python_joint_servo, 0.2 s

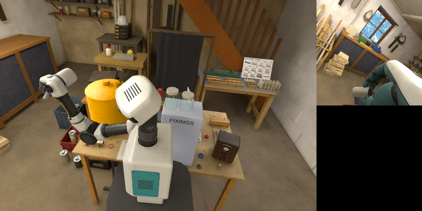R joints 61 7 103 -16 -104 8, 571 -339 524, 38 -18 -91, 82 -39 42, 15, tips 15 31 124, 23 60 125, 6 62 125, -10 43 55, -22 42 51. Torso joints 409. Base. Camera -46 434 1038, 2 -82 -57, -100 -6 5
arm.servo_j([1.067, 0.121, 1.804, -0.278, -1.810, 0.145])
arm.gripper.move(0.015)
arm.move_thumb(0.015, 0.031, 0.124)
arm.move_index(0.023, 0.060, 0.125)
arm.move_middle(0.006, 0.062, 0.125)
arm.move_ring(-0.010, 0.043, 0.055)
arm.move_little(-0.022, 0.042, 0.051)
torso.move(0.409)
base.move(0.000, 0.000, 0.000)

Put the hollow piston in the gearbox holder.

arm.servo_j([1.067, 0.122, 1.801, -0.277, -1.809, 0.146])
arm.gripper.move(0.000)
arm.move_thumb(0.016, 0.040, 0.122)
arm.move_index(0.023, 0.055, 0.123)
arm.move_middle(0.006, 0.058, 0.124)
arm.move_ring(-0.011, 0.043, 0.056)
arm.move_little(-0.021, 0.042, 0.051)
base.move(-0.049, 0.008, 0.009)
